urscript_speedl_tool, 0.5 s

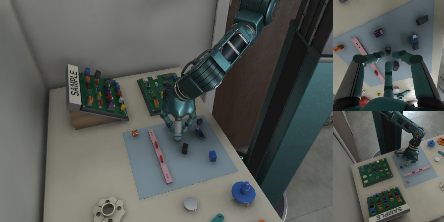R 33 561 531, 0 100 0, 84 0 -55, 21, tips 0 -19 153, 16 9 152, -17 10 152. Base. Camera 1370, 0 67 74, 100 0 0

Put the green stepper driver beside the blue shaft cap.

speedl(in_tool([0.001, 0.000, 0.042, 0.00, 0.00, 0.00]), a=5)
rq_move(218)
set_thumb([0.000, 0.000, 0.000])
set_index([0.000, 0.000, 0.000])
set_middle([0.000, 0.000, 0.000])
set_base([0.000, 0.000, 0.000])
